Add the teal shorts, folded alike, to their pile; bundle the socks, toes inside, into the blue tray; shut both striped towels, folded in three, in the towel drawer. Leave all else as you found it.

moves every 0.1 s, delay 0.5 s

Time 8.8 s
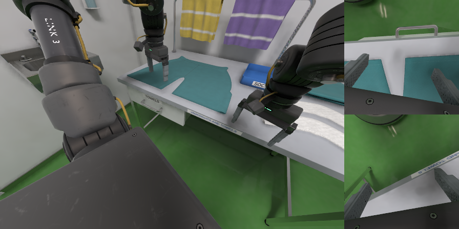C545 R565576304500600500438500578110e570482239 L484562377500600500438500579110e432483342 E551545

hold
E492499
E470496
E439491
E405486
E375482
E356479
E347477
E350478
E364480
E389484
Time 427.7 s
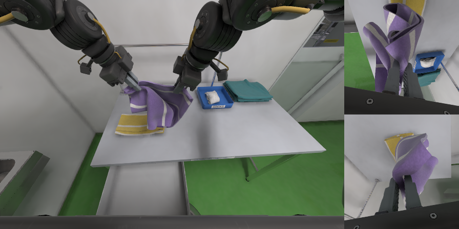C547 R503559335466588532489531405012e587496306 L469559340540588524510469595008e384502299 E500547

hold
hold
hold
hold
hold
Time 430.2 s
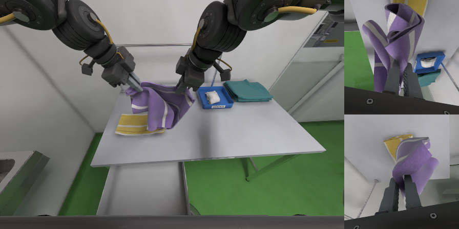C547 R506559334466589531491530405012e591497305 L472559337540589523509471595008e387501300 E500547

R529514487494496500500 L529513483494497500500
R529515488495496500500e528514489 L529514484494496500500
R528516490494496500500e525513489 L528515486494496500500
R527516491494496499500 L526516488494496500500
R525517492494497499500 L525517490494497500500
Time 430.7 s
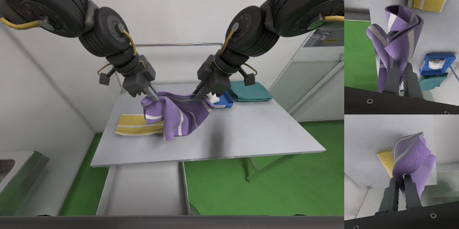C547 R521562327464591521496521402012e606502301 L487562327537591519503479598008e400498306 E500547

R525520492495497499500 L525519492495497500500
R525525492495498499500 L525524493495498500500
R525529493494499500500 L525528493494499500500
R521531495494500500500 L520531495494500499500
R514530498495500499500 L514531498495500499500
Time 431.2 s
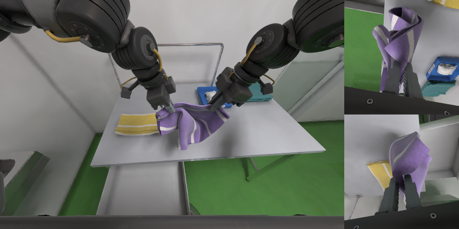C547 R535570321463592510503512401012e620509296 L501570319536593512497488599008e414499311 E500547

R507528505495500499500 L506529505495500499500e507522510
R501526513495500499500 L501526513495500499500
R499525523496501499500 L498524523495500499500
R499523530496501499500 L499523530496500500500
R499523533496500500500e485509517 L499523533496500500500
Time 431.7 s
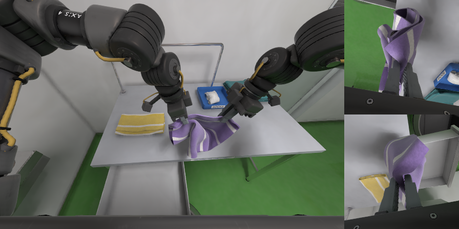C547 R547584318463593499506502400012e629521293 L513583316535594503495498600008e428509319 E500547

R499523532496500500500 L499523531496500499500
R499523529 L498523529497500499500
R498523528498500500500 L498523527498499499500
R498524527 L498524526498499499500
R498524527498500500500 L498524526498500499500
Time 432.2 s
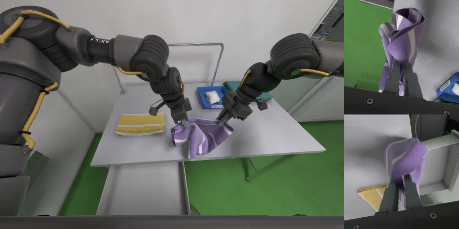C547 R549596327465593492505493400012e625528300 L515596325536593496495506600008e430519323 E500547

R498524526 L498524527498500500500e508516504
R498524526498501500500 L498524527498500500500e510514503
R498524526498501501500 L498524526498500499500e511516503
R498524526 L498524526498500499500e510519503
R498524527499500500500 L497524526e514517502
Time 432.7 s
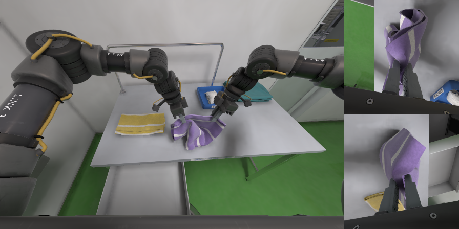C547 R548606340464593487506489401012e618532307 L514606338537593492495511599008e431527326 E500547

R498525527 L498525526
R498524527501500500500 L498525526
R497525526 L498525526
R498525527502500500500 L498525527501499500500
R498525527 L498525527502499500500
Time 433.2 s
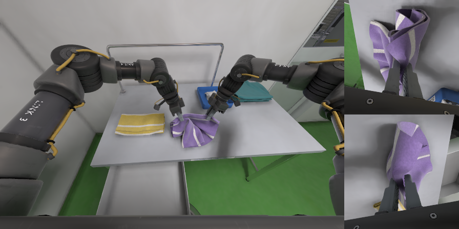C547 R547618353463592484505485401012e608539314 L513618351538592488495515599008e435536327 E500547

R498524527502500500500 L498525527
R497524525 L498524526502500500500
R498520521502500500500 L498519521
R499514516 L499514515
R500507508 L499508508
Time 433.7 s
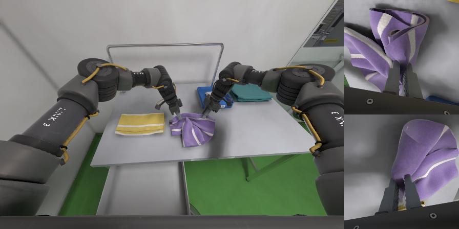C547 R547632367463592484506485401012e591547322 L513632365538592488495515599008e447547327 E500547

hold
R500500500
hold
hold
L500501503500499500510
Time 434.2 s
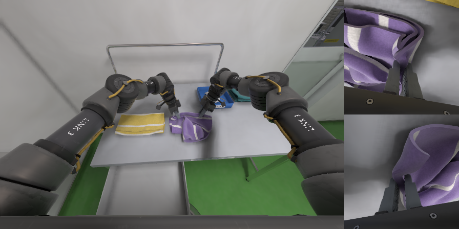C547 R546641377463592486506487401012e576555325 L512641375538592490495513599008e459557324 E500547

L500501505500499500521
L500502506
L500501506500500500515
L499501507
L499501507501500500510
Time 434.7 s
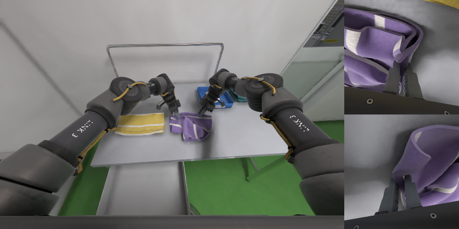C547 R546641378463592486506488401012e576555325 L512641376538592490495513599008e459557324 E500547

L499501506
L499500506
L500500504
hold
hold
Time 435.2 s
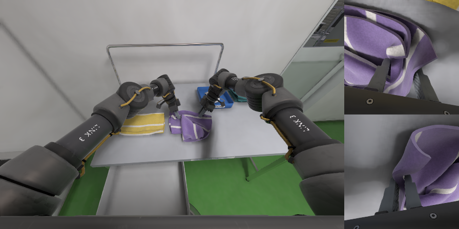C547 R546641378463592486506488401012e576555325 L512642379538592490494513599046e463560323 E500547

hold
hold
L498496500501500500500
L497490500503500500500
L496484498506500501500
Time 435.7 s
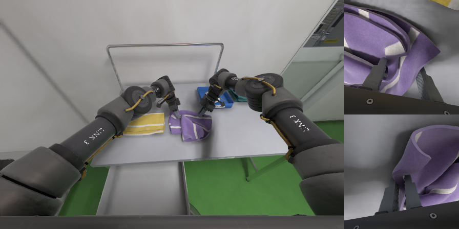C547 R546641378463592486506488401012e576555325 L512642381538592491494512599050e466563321 E500547

L494479496507500501500
L492476494506501501500
L490477494504501500500
L489480493502500500500
L488481493502500500500
L489485493
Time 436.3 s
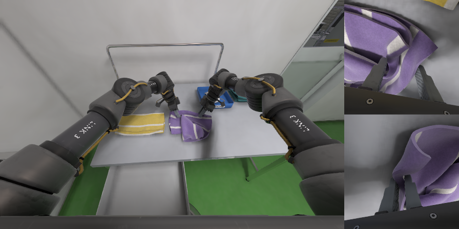C547 R546641378463592486506488401012e576555325 L511638380538593496494507600050e461558323 E500547

L491489495501500500500
L495495497
L498498499
hold
hold
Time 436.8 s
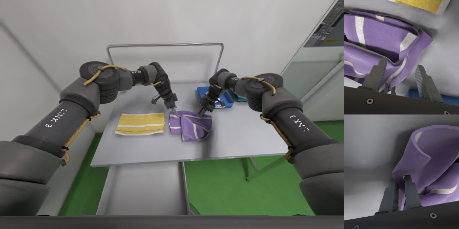C547 R546641378463592486506488401012e576555325 L506628378537593502494500600050e444546327 E500547

hold
R500500502500500500511
R500501505500500500523
R499501507
R499501507500500500527
R499501507
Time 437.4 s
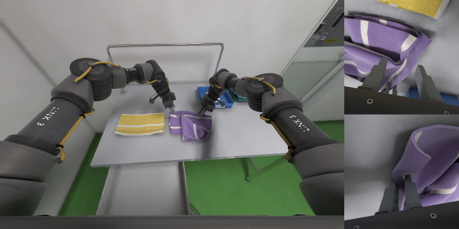C547 R546641378463592486506488401012e576555325 L504626377537593502494500600050e439544328 E500547

R499501507
hold
R500500502
hold
hold
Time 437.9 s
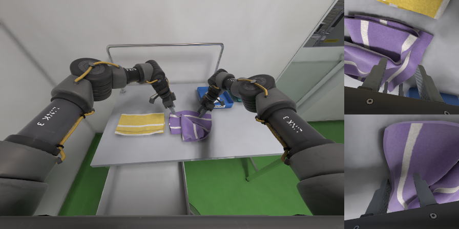C547 R546642380463592486506488401046e570558326 L504626376537593502494500600050e439544328 E500547

hold
R500495505503501500500 L499500501502500502500
R501490510506500500500 L499500503504501505500
R502487511509496499500 L499499503506504508500
R503490507510491497500 L499500503507508509500
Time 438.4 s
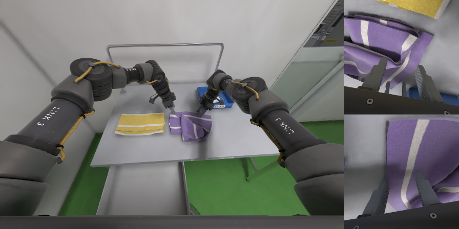C547 R546642382463592486506488401046e568559326 L504626377537593502494500600050e439544328 E500547

R502492504509487496500 L500500503507512508500
R502493502508485495500 L499500504506515507500
R501494501507484494500 L499500504505517507500
R502494501508483494500 L499501503505517507500
R503495500508483494500 L500501503505516507500
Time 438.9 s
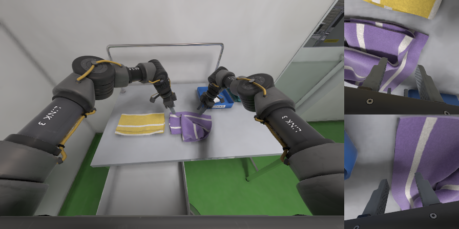C547 R546639385464593493509496400046e571556326 L504626378531595507498494600050e441542327 E500547

R504495501508484494500 L500500503505516507500
R503495501507484494500 L500500503505516507500
R503495501507483493500 L500501503505517507500
R502496500507483493500 L499502503505516507500e511503498
R503496501507483494500e505494500 L499501503505517507500
